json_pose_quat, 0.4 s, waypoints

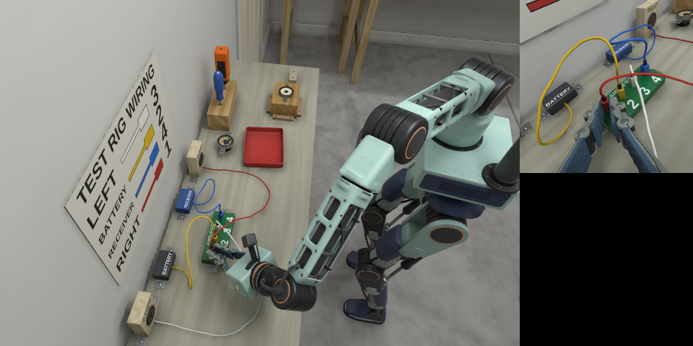R 530 463 53, 75 -36 -56, -43 -90 1, 12. Camera 310 846 902, 18 -60 -78, -95 -31 2
{"arm": {"position": [0.530, 0.463, 0.053], "rotation": [0.108, 0.862, -0.192, 0.457], "gripper": 0.012}}

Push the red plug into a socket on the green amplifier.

{"arm": {"position": [0.530, 0.462, 0.036], "rotation": [0.103, 0.863, -0.195, 0.455], "gripper": 0.000}}
